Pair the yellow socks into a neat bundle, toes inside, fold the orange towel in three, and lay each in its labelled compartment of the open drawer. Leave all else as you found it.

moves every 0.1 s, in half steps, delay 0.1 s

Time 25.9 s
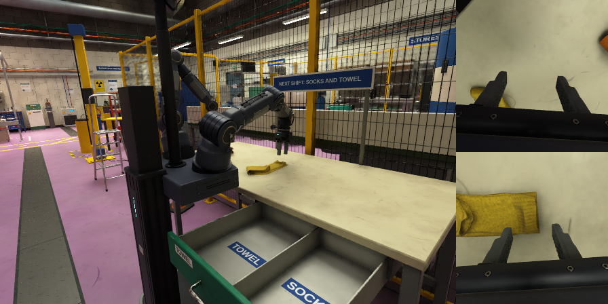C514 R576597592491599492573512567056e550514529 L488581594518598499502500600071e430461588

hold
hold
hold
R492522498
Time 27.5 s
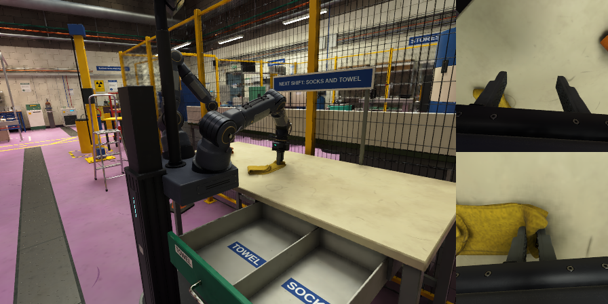C514 R572611589491599492572512568010e552518529 L488581594518598499502500600071e430461588

R492504492500500500495
R494504492
hold
R496504496
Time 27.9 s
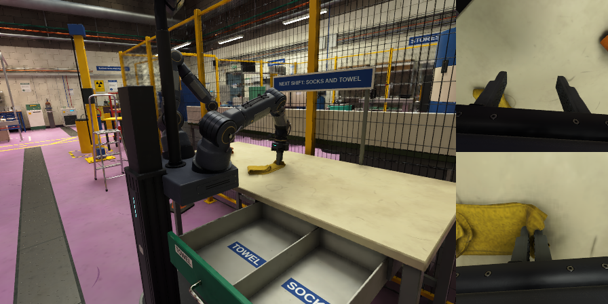C514 R571611588491599492572512568006e552516528 L488581594518598499502500600071e430461588

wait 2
R488472488496520500500 L500498498
R478440479494540500500
R473424473496546498490
R467428465496542500500
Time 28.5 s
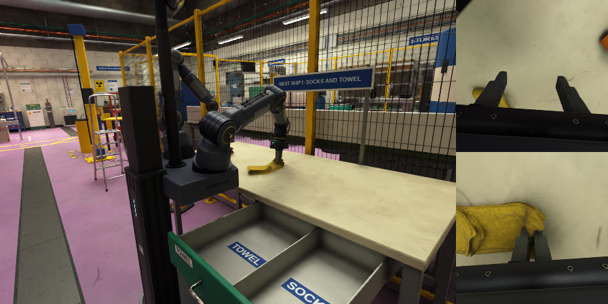C514 R569606586490599491581513557006e551510526 L488581594518598499502500600071e430461588

R457438459494532502500
R451450453494522504500
R443466451496518506500e495450462
R435478450496520508500e495458464
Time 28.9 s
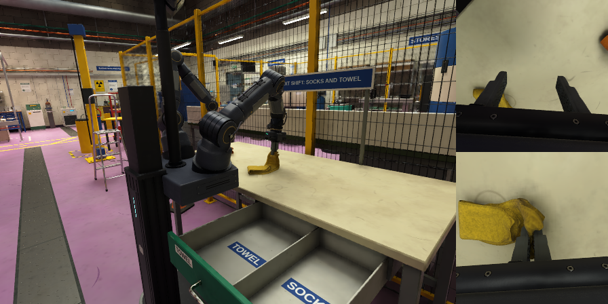C514 R560593578488599490592515536005e548495519 L488581594518598499502500600071e430461588

R429494452496522508500e493466474
R427508458496522506500e490476484
R435522464496518506500
R443530471498516506500
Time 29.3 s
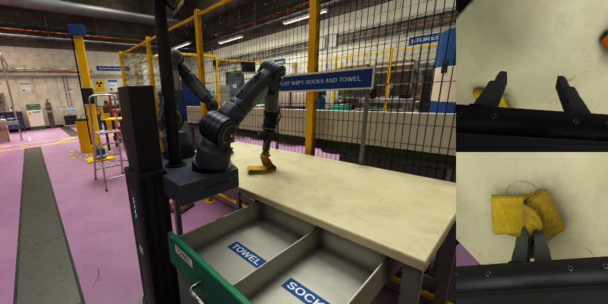C514 R546591569482598490596520521005e546487513 L488581594518598499502500600071e430461588

R453534477498512504500
R462536483498510504500
R464540485498508504500e496510520
R466540485500508504511e489508524
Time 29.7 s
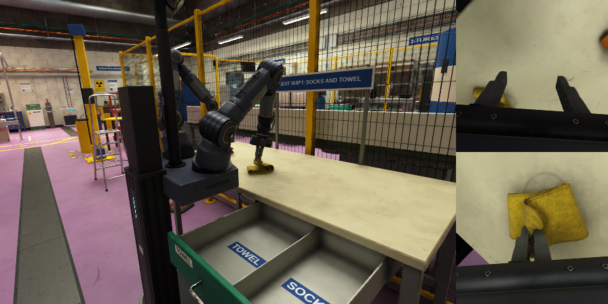C514 R536598565478597490596523512005e546487514 L488581594518598499502500600071e430461588

R480524490
R492508494500502500500
hold
hold
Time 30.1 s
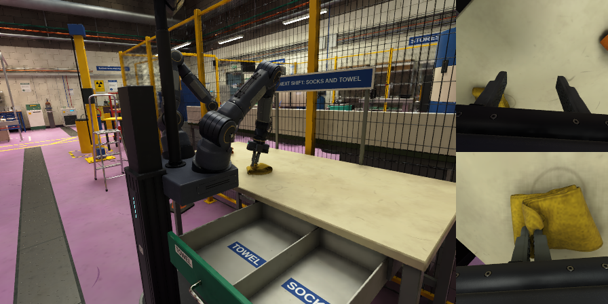C514 R531604563476597491596525509005e544488517 L488581594518598499502500600071e430461588

hold
hold
hold
R496498498500500500516
R478494493e482488508
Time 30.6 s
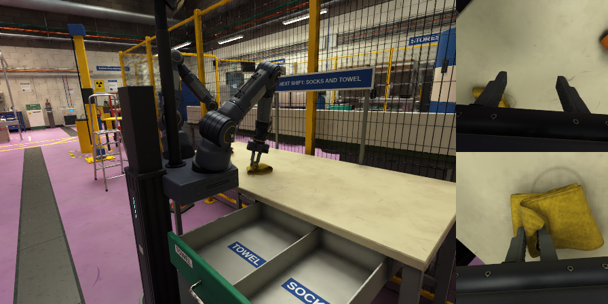C514 R531604563476597491596525509016e544488517 L488581594518598499502500600071e430461588

R458490489500500500515e466476511
R446488487e458472513
R444490485500500500511e456472511
R444492481e454474513
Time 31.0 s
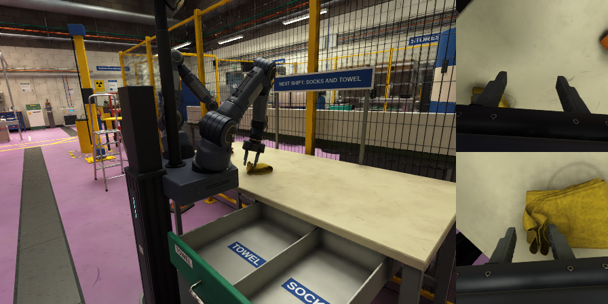C514 R526603561476597490596525509045e538484519 L488581594518598499502500600071e430461588

R448492481e458476509
R466494487
hold
hold
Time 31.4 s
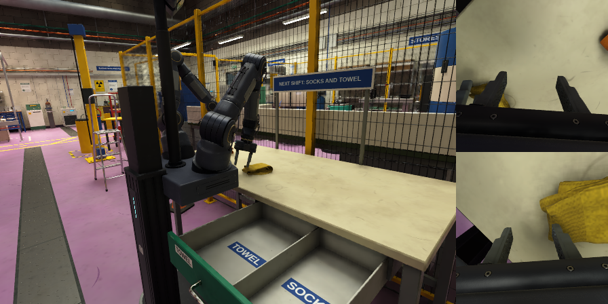C514 R514601558476597490596525509056e530479521 L488581594518598499502500600071e430461588

hold
hold
hold
R502472498508478488500e462470493
R506446500517454476500e437444475
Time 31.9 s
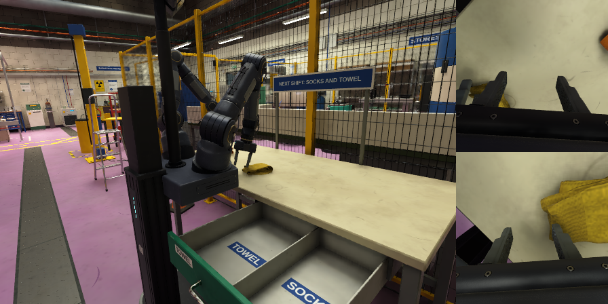C514 R514601558476597490596525508056e530479521 L488581594518598499502500600071e430461588

R508428502521442470500
R510430498519444472505
R512438496514442480500
R510450494510438486511
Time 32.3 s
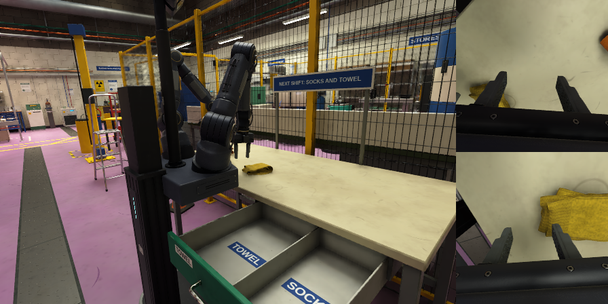C514 R516588558496600498589504545056e518467512 L488581594518598499502500600071e430461588

R510458494508436490500
R508460494508436492506
R508460492506438492500
R510458492506438492506
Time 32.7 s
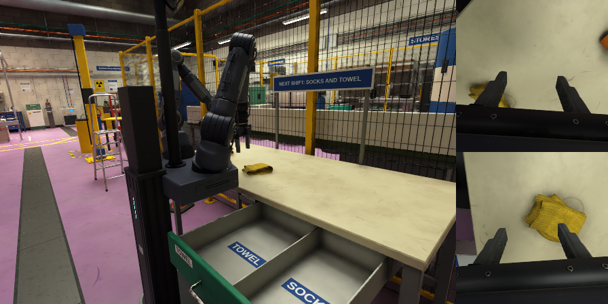C514 R518579558504600505559494580073e518462502 L488581594518598499502500600071e430461588

R510458492506436492500
R510458492506434492506
R510456492506436492500
R510456492506436492506
